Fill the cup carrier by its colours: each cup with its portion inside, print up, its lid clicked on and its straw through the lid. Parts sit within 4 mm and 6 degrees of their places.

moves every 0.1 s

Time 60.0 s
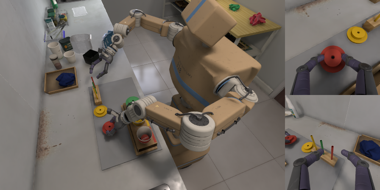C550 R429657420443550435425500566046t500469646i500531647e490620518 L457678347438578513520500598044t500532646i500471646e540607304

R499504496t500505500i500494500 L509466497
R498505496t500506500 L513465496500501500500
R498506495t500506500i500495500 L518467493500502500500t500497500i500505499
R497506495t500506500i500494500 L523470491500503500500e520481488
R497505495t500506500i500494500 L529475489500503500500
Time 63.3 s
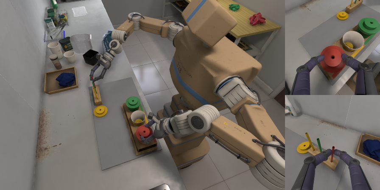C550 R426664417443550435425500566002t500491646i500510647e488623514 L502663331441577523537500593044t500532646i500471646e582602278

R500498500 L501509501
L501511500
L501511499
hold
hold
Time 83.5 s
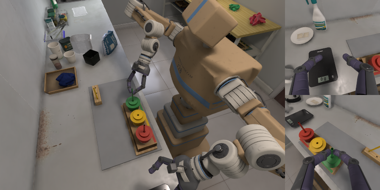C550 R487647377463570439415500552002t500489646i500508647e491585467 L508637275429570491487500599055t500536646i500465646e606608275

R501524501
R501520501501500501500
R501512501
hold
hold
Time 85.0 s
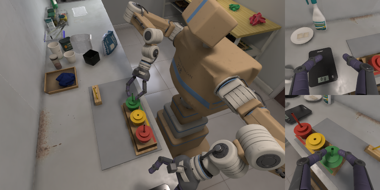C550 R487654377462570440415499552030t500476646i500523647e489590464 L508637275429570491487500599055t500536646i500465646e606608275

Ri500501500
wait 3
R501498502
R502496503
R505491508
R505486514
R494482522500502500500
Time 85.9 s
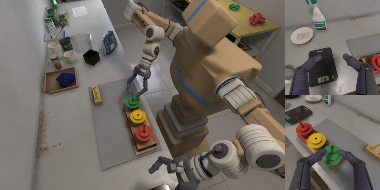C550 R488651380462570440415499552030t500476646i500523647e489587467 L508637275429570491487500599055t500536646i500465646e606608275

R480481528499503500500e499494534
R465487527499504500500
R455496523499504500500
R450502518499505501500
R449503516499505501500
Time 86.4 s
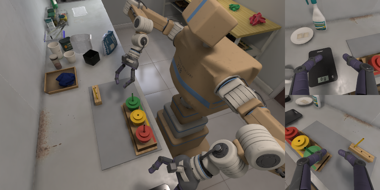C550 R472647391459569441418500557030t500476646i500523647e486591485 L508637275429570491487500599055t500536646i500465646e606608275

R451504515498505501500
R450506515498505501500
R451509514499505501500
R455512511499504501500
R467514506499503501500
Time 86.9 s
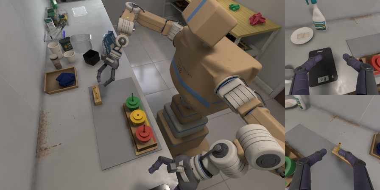C550 R443652399453568444424500564030t500476646i500523647e483601492 L508637275429570491487500599055t500536646i500465646e606608275

R480514503499502501500
R493508501
hold
hold
hold
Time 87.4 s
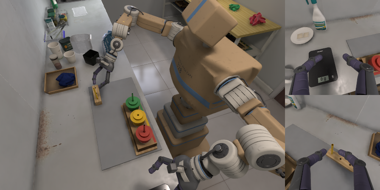C550 R437656399451567444425500566030t500476646i500523647e482604492 L508637275429570491487500599055t500536646i500465646e606608275

R497506496t500505500i500494500
R493513491
R491516489499501501500t500505500
R492515490t500505500i500494500
R495509495t500505500i500494500
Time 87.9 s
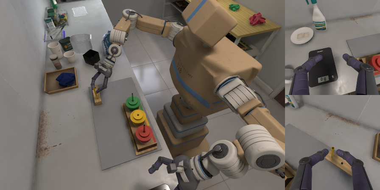C550 R434662395450567444425500566019t500482646i500517647e481608487 L508637275429570491487500599055t500536646i500465646e606608275

Rt500505500i500494500
Rt500505500i500494500
Rt500505500i500494500
Rt500505500i500494500
R501499501t500501499i500498499
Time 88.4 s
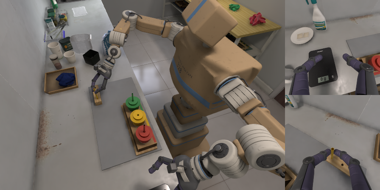C550 R433663394450566444425500566005t500489647i500510648e481609487 L508637275429570491487500599055t500536646i500465646e606608275

Rt500503498i500494497
hold
Rt500505499i500494498
hold
hold
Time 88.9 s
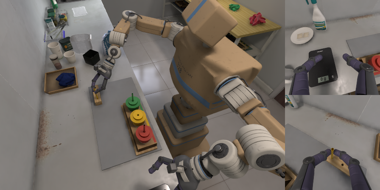C550 R433663394450566444425500566003t500490646i500509647e481609487 L508637275429570491487500599055t500536646i500465646e606608275

hold
R501489501
R502479501
R507467498500499500500
R513460493500498500500
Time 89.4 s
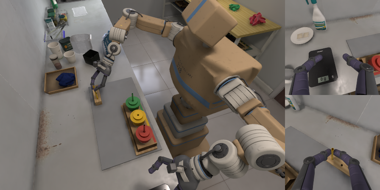C550 R434656394450566444425500566002t500490646i500509647e481605486 L508637275429570491487500599055t500536646i500465646e606608275

R525464486500496499500e507475488
R536474479500494499500
R542482475501493500500
R543485474501492500500
R543486474500492499500
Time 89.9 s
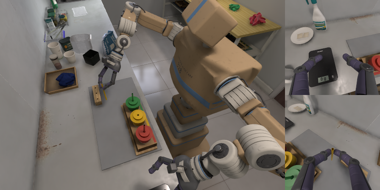C550 R452643382457567439418500558002t500490646i500509647e485594479 L508637275429570491487500599055t500536646i500465646e606608275

R544487474500493499500
R545488474500493500500
R544488475500492500500
R544487474500492499500
R543489474500493499500
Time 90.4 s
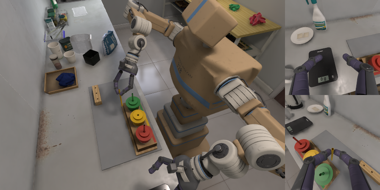C550 R475637367466568435411500546002t500490646i500509647e489588466 L508637275429570491487500599055t500536646i500465646e606608275

R543491474500493500500
R541493476500493500500
R530498483500494500500
R520503489500496499500
R510503496
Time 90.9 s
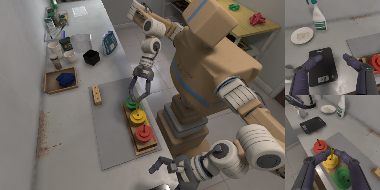C550 R493635355473568432407500537002t500490646i500509647e495585454 L508637275429570491487500599055t500536646i500465646e606608275

R504501500499499500500
hold
hold
hold
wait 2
R499500501
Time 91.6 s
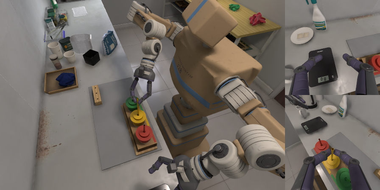C550 R494636355474568431407501536002t500490646i500509647e494586454 L508637275429570491487500599055t500536646i500465646e606608275

R498502500
R499504500
R500506501
R501510502
R501513502
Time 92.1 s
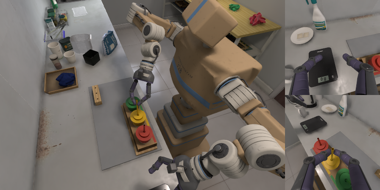C550 R493639355474568431407501536002t500490646i500509647e493587454 L508637275429570491487500599055t500536646i500465646e606608275

R502518503500500501500
R501521502
R501522502499500501500
R501522502
R502520503
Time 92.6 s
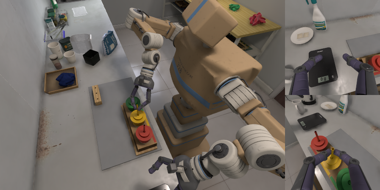C550 R493650355473567430407500536002t500490646i500509647e491593452 L508637275429570491487500599055t500536646i500465646e606608275

R502518502
R501511502
hold
R501500502
hold
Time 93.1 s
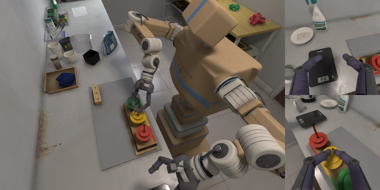C550 R494655355473567431407500536002t500490646i500509647e489596452 L508637275429570491487500599055t500536646i500465646e606608275

Rt500503499i500496499
Rt500501500i500499500
Rt500499500i500501500
Rt500497500i500503500
Rt500495500i500505500
Rt500483499i500517499
Rt500478499i500522499
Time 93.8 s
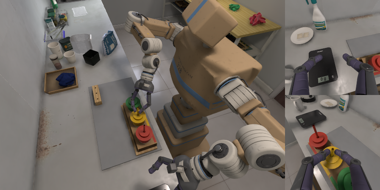C550 R494655355473567431407500536014t500484647i500515647e489596452 L508637275429570491487500599055t500536646i500465646e606608275

Rt500483499
Rt500491500i500511500
hold
hold
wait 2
R501498502
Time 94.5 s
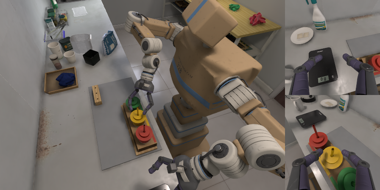C550 R494655355473567431407500536050t500466646i500533647e489596452 L508637275429570491487500599055t500536646i500465646e606608275

R502496503
R504492508
R505486515
R505478526
R504471534500501500500
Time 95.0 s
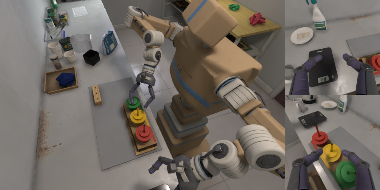C550 R495649361473567430407500536050t500466646i500533647e489592457 L508637275429570491487500599055t500536646i500465646e606608275

R496470539501502500500e502479535
R487473541501503499500e501483541
R478479539502504499500e498492541
R473483537502504499500
R477492528502503499500
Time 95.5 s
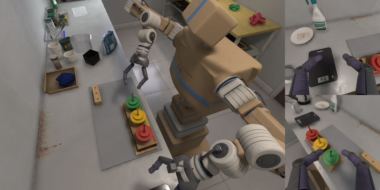C550 R486637383470568433409500541050t500466646i500533647e489586478 L508637275429570491487500599055t500536646i500465646e606608275

R485498519501502499500
R493500509
hold
hold
R501499502
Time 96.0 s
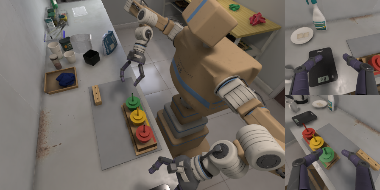C550 R483637386470569434409500542050t500466646i500533647e489587483 L508637275429570491487500599055t500536646i500465646e606608275

hold
hold
hold
hold
hold
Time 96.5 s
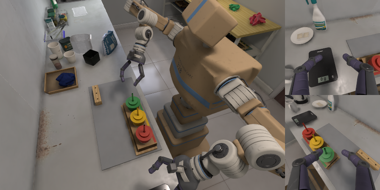C550 R483637386469569434409500542050t500466646i500533647e489587483 L508637275429570491487500599055t500536646i500465646e606608275

hold
hold
hold
hold
hold
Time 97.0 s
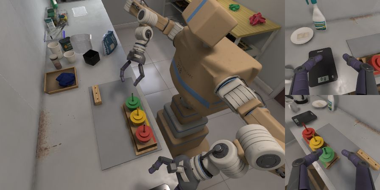C550 R483637386469569434409500542050t500466646i500533647e489587483 L508637275429570491487500599055t500536646i500465646e606608275

done
